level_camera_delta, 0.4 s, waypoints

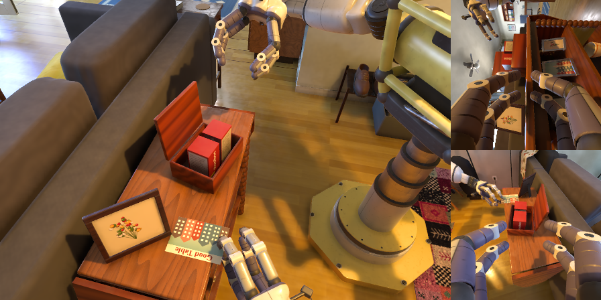R 42 509 844, -42 60 -68, -89 -12 44, 92, tips 29 -59 235, 29 59 234, -29 59 235, -29 -59 235. L 29 758 367, -41 0 91, 0 100 0, 23, tips 29 25 234, 29 -24 234, -29 -24 234, -29 24 234. Camera 759, 0 73 68, 100 0 0

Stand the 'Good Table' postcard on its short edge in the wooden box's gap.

R500500500t500500500i500500500m500500500r500499500 L500500500500500500490t500494500i500504500m500504500r500496500
